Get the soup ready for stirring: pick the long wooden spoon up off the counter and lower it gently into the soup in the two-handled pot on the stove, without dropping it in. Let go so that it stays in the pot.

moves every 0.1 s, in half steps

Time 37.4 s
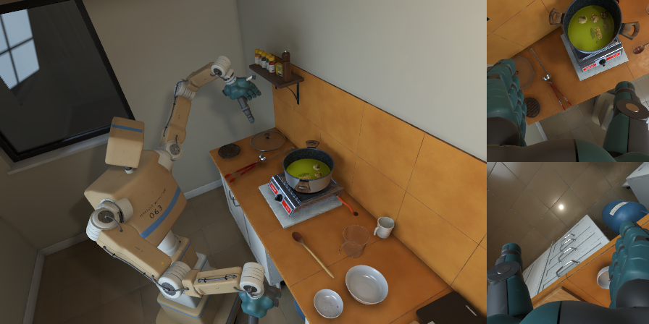C539 R478777357500600500537500593157t500404681i543593684m514593684r486593684l457593684e402739377 L487671570541590515496518402157t500597680i543407683m514407683r486407683l457407683e397651599

R496498499 L492500500t500499500i500502500m500502500r500502500l500502500
Lt500504496i500501499m500501499r500501499l500501499
Lt500490503i500504500m500504500r500504500l500504500
L493498502t500468510i500505501m500505501r500505501l500505501
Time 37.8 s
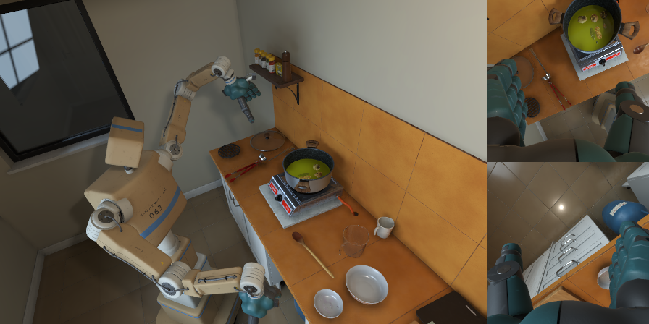C539 R478777357500600500537501593157t500404681i543593684m514593684r486593684l457593684e402739377 L487671570541590515496518402157t500594680i543409683m514409683r486409683l457409683e397651599

Lt500468510i500507502m500507502r500507502l500507502
Lt500468507i500507501m500507501r500507501l500507501
Lt500467504i500506501m500506501r500506501l500506501
Lt500467502i500506501m500506501r500506501l500506501
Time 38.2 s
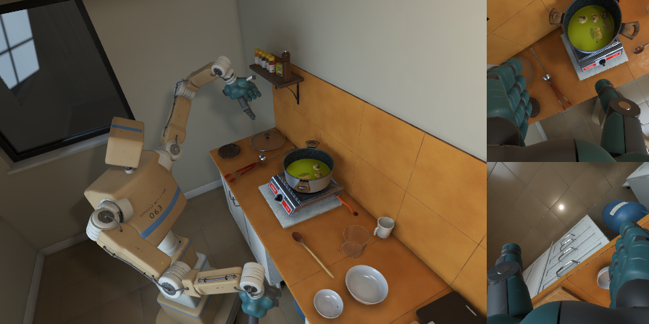C539 R479777357500600500537501593157t500404681i543593684m514593684r486593684l457593684e402739377 L487671570541590515496518402116t500559690i543417685m514417685r486417685l457417685e397650599

Lt500467499i500506500m500506500r500506500l500506500
Lt500468497i500506500m500506500r500506500l500506500
Lt500468494i500506500m500506500r500506500l500506500
Lt500469492i500506500m500506500r500506500l500506500
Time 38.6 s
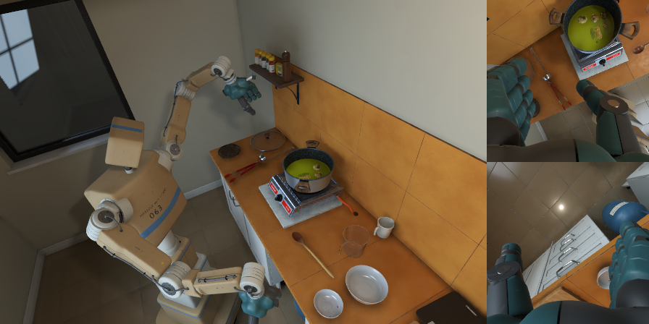C539 R479777357500600500537501593157t500404681i543593684m514593684r486593684l457593684e402739377 L487671570541590515496518402075t500525687i543424685m514424685r486424685l457424685e397650599

Lt500470490i500507500m500507500r500507500l500507500
Lt500475489i500506500m500506500r500506500l500506500
Lt500481490i500506500m500506500r500506500l500506500
Lt500486490i500506499m500506499r500506499l500506499
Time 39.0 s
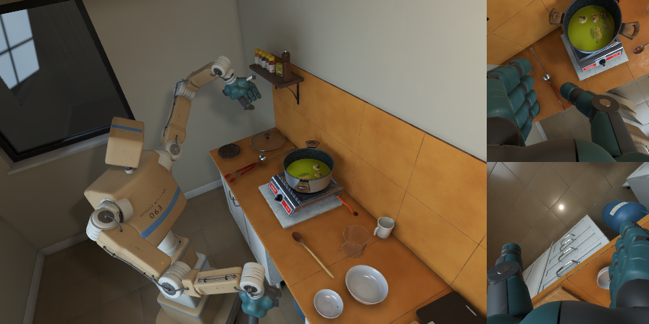C539 R479777357500600500537501593157t500404681i543593684m514593684r486593684l457593684e402739377 L487671570541590515496518402042t500498677i543431685m514431685r486431685l457431685e397650599

L487498501t500489490i500506499m500506499r500506499l500506499
L485498502t500491490i500506499m500506499r500506499l500506499
Lt500492490i500505499m500505499r500505499l500505499
Lt500493491
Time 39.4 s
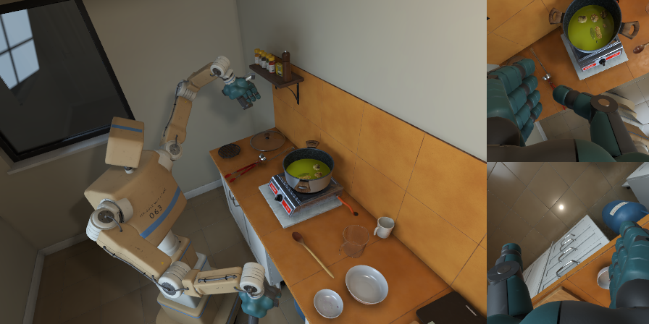C539 R479777357500600500537500593157t500404681i543593684m514593684r486593684l457593684e402739377 L486671570541590515496518402025t500489667i543438684m514438684r486438684l457438684e398652600

hold
hold
R494498498 L492500500
R494510498e508506502 L492512500e499506496
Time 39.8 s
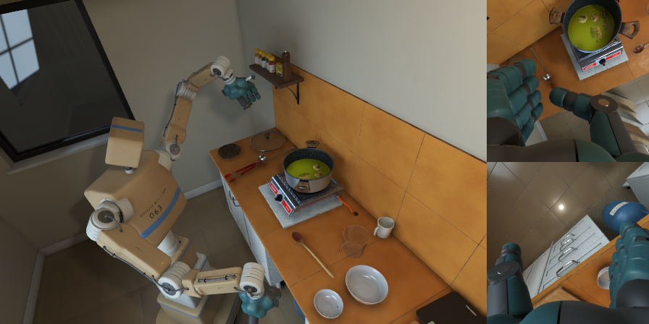C539 R478778357500600500537501593157t500404681i543593684m514593684r486593684l457593684e402739377 L486671570541590515497518402020t500485662i543439684m514439684r486439684l457439684e398652600

R496526501e507522504 L491528502e499524496
R496538501e507532504 L493540502e499534496
R498534499e508530502 L493538502e495528495
R496522499e508520502 L491526502e493518494
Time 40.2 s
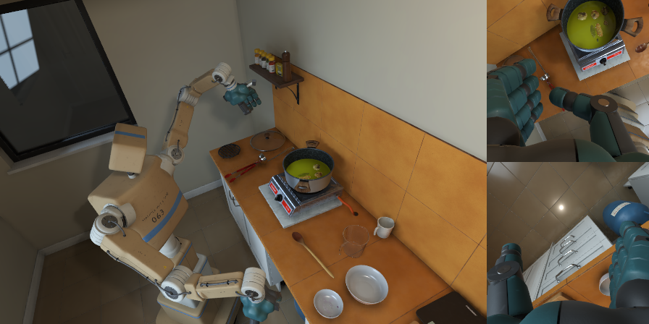C539 R479786358500600500537501593157t500404681i543593684m514593684r486593684l457593684e402746377 L486680570541590515496518402020t500485662i543440684m514440684r486440684l457440684e399660600

hold
hold
hold
hold
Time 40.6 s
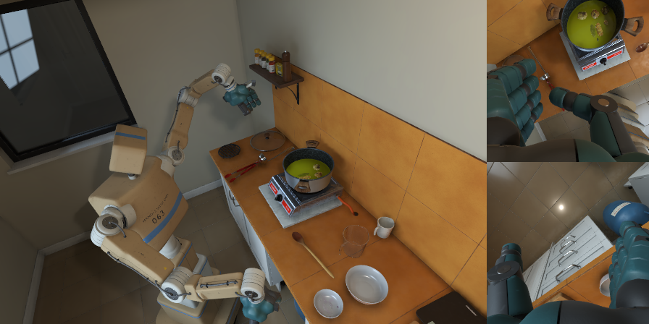C539 R478786357500600500537500593157t500404681i543593684m514593684r486593684l457593684e402748377 L486680570541590515496518402020t500485662i543440684m514440684r486440684l457440684e398662600

R498500499
hold
L494500500
L496502501498502499500
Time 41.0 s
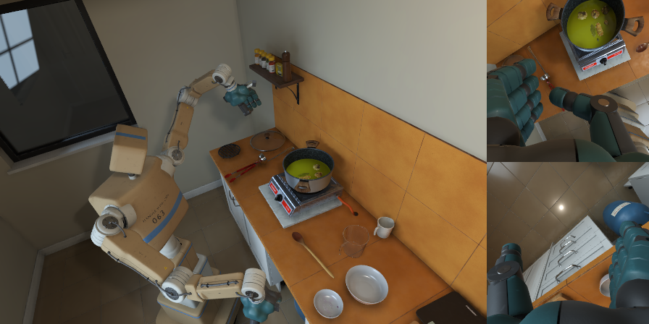C539 R478786357500600500537501593157t500404681i543593684m514593684r486593684l457593684e403748377 L486680570541590515496518402020t500485662i543440684m514440684r486440684l457440684e398661600

L502506501498504499500
L508512502496504499500
L512516501496506499500
L518520501496508499500
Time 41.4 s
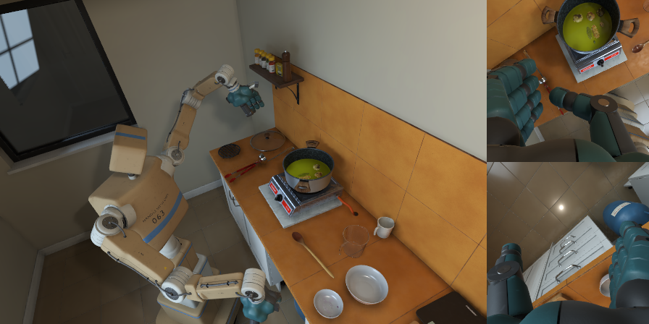C539 R478786357500600500537501593157t500404681i543593684m514593684r486593684l457593684e403748377 L490683570542590510492515401020t500485662i543440684m514440684r486440684l457440684e402666602

L521524500494508498500
L524528496492510498500
L529532494492510498500e542548506
L532538490492512498500e549552503
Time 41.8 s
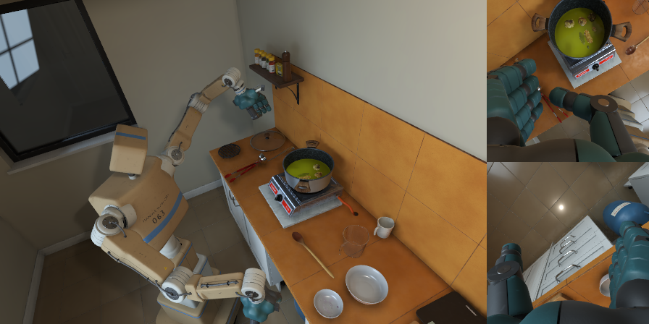C539 R478786357500600500537501593157t500404681i543593684m514593684r486593684l457593684e402748377 L498689568543590502485509402020t500485662i543440684m514440684r486440684l457440684e410674603

L534540483492514498500e556566499
L538544477492514498500e564574493
L540548470492514498500
L544550461490516499500
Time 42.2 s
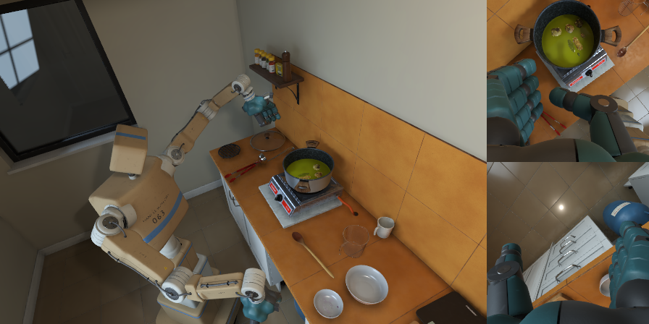C539 R478786357500600500537501593157t500404681i543593684m514593684r486593684l457593684e402748377 L509700562543590491474503404020t500485662i543440684m514440684r486440684l457440684e420686602

L545550452490516499500
L543552442492518500500
L542552433492518500500
L542550425492518500500
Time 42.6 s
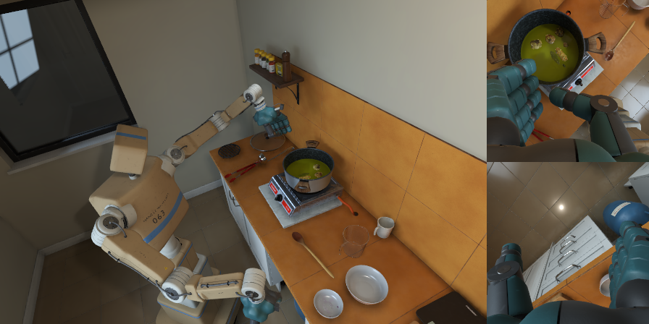C539 R479786357500600499537501593157t500404681i543593684m514593684r486593684l457593684e402748377 L520712549540589479461496408020t500485662i543440684m514440684r486440684l457440684e435703595

L538550417492518500500
L534548410492520500500
L530546402492520498500
L522544398494520498500
